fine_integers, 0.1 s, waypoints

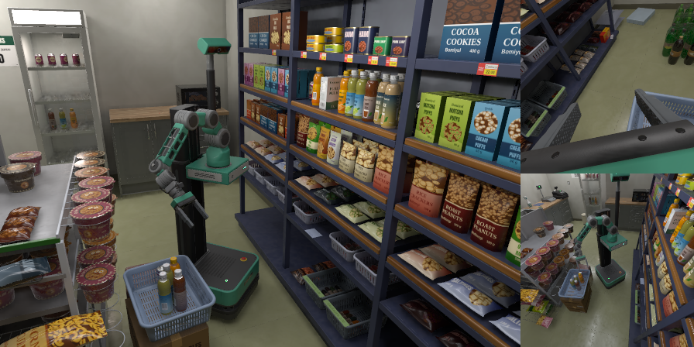R 240 -528 895, 76 -15 -64, -19 -98 0, 91. Camera 1086 -1813 1698, -36 87 -35, 92 38 1
24042,-52785,89513,27588,-2711,13036,9115

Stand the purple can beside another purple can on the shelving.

14042,-54786,80513,26784,-5233,12047,9415
